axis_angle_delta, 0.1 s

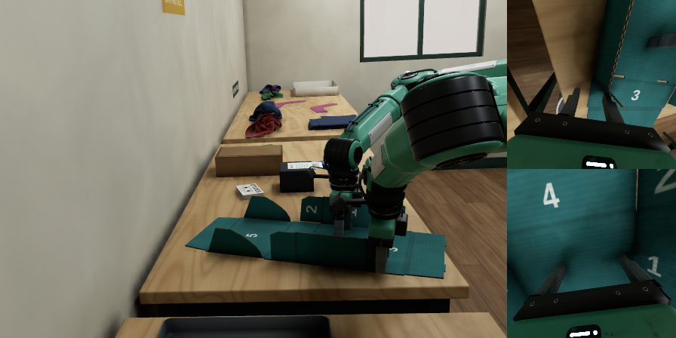R 596 -26 815, 0 0 -100, -2 -100 0, 105. L 486 144 835, 4 -22 -98, -4 -98 22, 44. Base. Camera 403 1151 1316, 33 -91 -26, -94 -32 -5

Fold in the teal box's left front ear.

right position: 0.0 0.0 -0.7; rotation: -0.33 0.94 0.04 0.1; gripper: 10.5
left position: 0.0 0.1 0.1; rotation: -0.70 0.71 -0.02 0.1; gripper: 7.8
